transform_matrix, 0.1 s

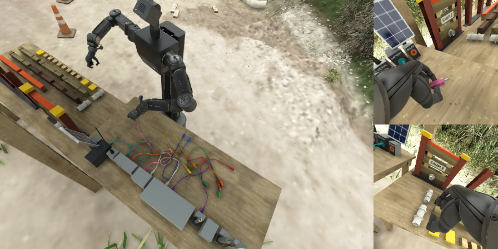R 387 -350 171, -2 26 -97, 100 8 0, 15, tips 14 20 91, 14 59 92, 6 37 62, -8 34 56, -18 33 50. L 425 150 70, -11 -33 -94, -97 24 3, 3, tips 13 -28 90, 16 -49 91, 5 -38 53, -8 -35 47, -18 -35 43. Base. Camera 754 871 1182, -43 -31 -85, -69 72 9
right matrix: -0.075 0.997 -0.019 0.387 0.963 0.078 0.257 -0.350 0.258 0.001 -0.966 0.171; gripper: 0.015; thumb: 0.014 0.020 0.091; index: 0.014 0.059 0.092; middle: 0.006 0.037 0.062; ring: -0.008 0.034 0.056; little: -0.018 0.033 0.050
left matrix: -0.217 -0.970 -0.110 0.425 -0.914 0.241 -0.327 0.150 0.344 0.030 -0.939 0.070; gripper: 0.003; thumb: 0.013 -0.028 0.090; index: 0.016 -0.049 0.091; middle: 0.005 -0.038 0.053; ring: -0.008 -0.035 0.047; little: -0.018 -0.035 0.043
base: 0.000 0.000 0.000

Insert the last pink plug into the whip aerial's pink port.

right index: 0.014 0.059 0.091; ring: -0.008 0.034 0.055; little: -0.017 0.033 0.050
left matrix: 0.003 -0.998 -0.069 0.441 -0.942 0.020 -0.335 0.161 0.336 0.066 -0.940 0.083; gripper: 0.000; thumb: 0.018 -0.049 0.077; index: 0.020 -0.029 0.076; ring: -0.009 -0.035 0.048; little: -0.018 -0.034 0.044
